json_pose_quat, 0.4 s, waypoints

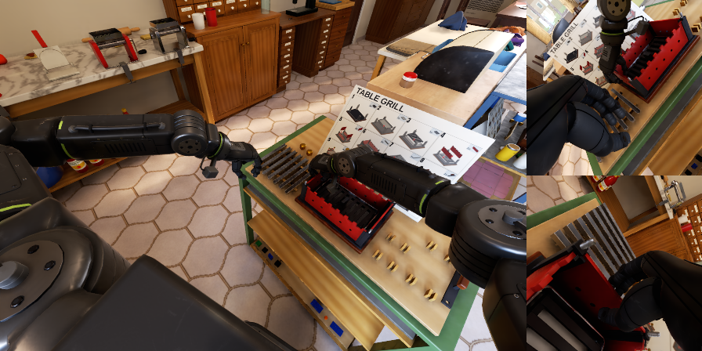R 628 110 94, 28 -7 -96, 30 95 2, 17, tips 12 25 104, 21 54 106, 6 54 105, -8 34 51, -19 33 47. L 431 259 214, 8 -6 -99, -82 57 -10, 16, tips 13 -25 104, 20 -53 105, 5 -54 105, -8 -34 55, -18 -33 50. Base. Head 29 49. Camera 122 41 640, 57 32 -75, 49 -87 0
{"right": {"position": [0.628, 0.110, 0.094], "rotation": [0.145, 0.153, 0.977, -0.011], "gripper": 0.017, "thumb": [0.012, 0.025, 0.104], "index": [0.021, 0.054, 0.106], "middle": [0.006, 0.054, 0.105], "ring": [-0.008, 0.034, 0.051], "little": [-0.019, 0.033, 0.047]}, "left": {"position": [0.431, 0.259, 0.214], "rotation": [0.023, -0.464, 0.884, -0.047], "gripper": 0.016, "thumb": [0.013, -0.025, 0.104], "index": [0.020, -0.053, 0.105], "middle": [0.005, -0.054, 0.105], "ring": [-0.008, -0.034, 0.055], "little": [-0.018, -0.033, 0.050]}, "base": [0.000, 0.000, 0.000], "head": [0.515, 0.850]}

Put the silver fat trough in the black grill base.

{"right": {"position": [0.628, 0.110, 0.118], "gripper": 0.018, "thumb": [0.013, 0.024, 0.104], "index": [0.020, 0.055, 0.106], "ring": [-0.008, 0.034, 0.054], "little": [-0.018, 0.034, 0.048]}, "left": {"thumb": [0.012, -0.025, 0.105]}}
